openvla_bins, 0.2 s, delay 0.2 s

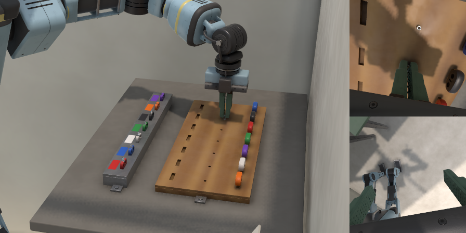R -597 -15 898, -1 90 44, -72 30 -63, 110. L 137 -11 1583, -1 90 44, 98 11 -18, 4. Base. Camera 720, 1 -90 -44

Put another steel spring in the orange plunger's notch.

128 128 128 128 128 128 255 123 113 121 128 128 128 0 128 128 128
